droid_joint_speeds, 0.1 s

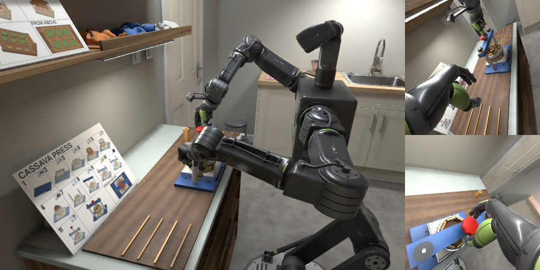R joints 124 0 -117 93 97 -90 135, 464 -7 232, 1 1 -100, 63 -78 0, 55, tips 15 11 124, 24 81 126, 7 80 125, -10 42 57, -22 41 52. L joints 97 95 -90 114 126 -55 -45, 390 333 239, 15 -21 -97, -56 79 -26, 41, tips 15 -19 124, 24 -74 126, 6 -75 126, -10 -40 66, -22 -39 60. Torso joints 431. Base. Camera 164 1076 699, 24 -88 -40, -96 -27 0

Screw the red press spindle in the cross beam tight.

[0.01, 0.01, 0.00, 0.01, 0.00, 0.01, 0.00, 0.42, 0.000, 0.012, 0.000, 0.000, 0.000, 0.000, 0.000, 0.000, 0.000, 0.001, 0.011, 0.025, 0.008, -0.009, 0.023, 0.00, 0.00, 0.00, 0.01, -0.01, 0.00, 0.01, 0.58, 0.000, 0.000, 0.000, 0.000, 0.000, 0.000, 0.000, 0.000, 0.000, 0.000, 0.000, 0.000, 0.000, 0.000, 0.000, 0.000, 0.000, 0.000, 0.00]
